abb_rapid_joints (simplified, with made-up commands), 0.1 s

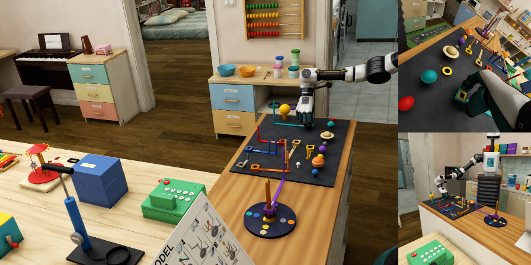R joints 28 43 53 74 -89 -82, 428 -485 24, -8 5 -100, 52 86 0, 28, tips 15 25 124, 24 68 126, 6 68 125, -10 40 65, -21 39 59. Torso joints 443. Base. Camera 987 1078 894, -1 -89 -46, -99 8 -13
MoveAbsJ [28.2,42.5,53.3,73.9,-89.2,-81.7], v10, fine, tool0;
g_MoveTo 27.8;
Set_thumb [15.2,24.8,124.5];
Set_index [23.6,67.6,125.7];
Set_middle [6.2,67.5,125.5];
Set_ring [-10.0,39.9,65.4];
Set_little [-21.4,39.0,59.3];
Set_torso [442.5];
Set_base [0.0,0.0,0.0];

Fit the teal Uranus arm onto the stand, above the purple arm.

MoveAbsJ [27.9,42.8,54.1,74.2,-89.3,-81.1], v40, fine, tool0;
g_MoveTo 11.6;
Set_thumb [18.1,55.8,113.5];
Set_index [21.6,53.6,120.7];
Set_middle [5.2,51.5,119.5];
Set_ring [-10.0,39.9,62.4];
Set_little [-20.4,39.0,56.3];
Set_base [0.1,0.0,0.0];
